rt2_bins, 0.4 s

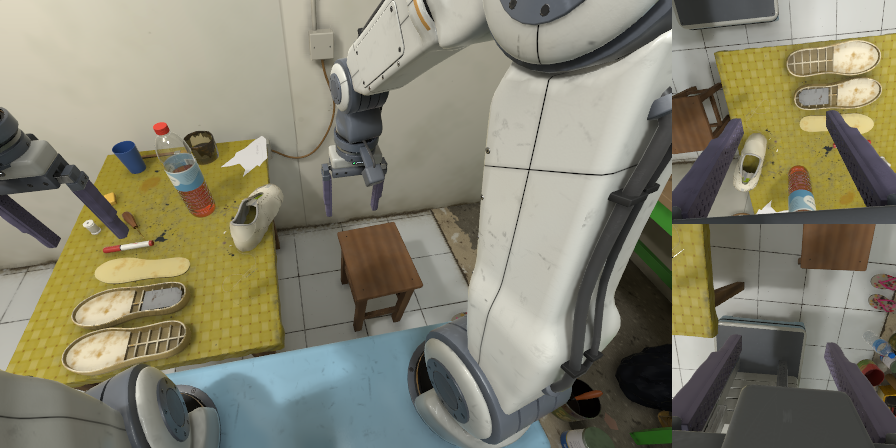R 612 -113 309, 0 0 -100, 0 -100 0, 80. L 537 287 414, 0 0 -100, 0 100 0, 80. Camera 235 -13 744, 61 -11 -78, -18 -98 0

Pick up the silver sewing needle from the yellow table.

0 130 132 122 128 128 124 0 131 125 120 125 131 140 32
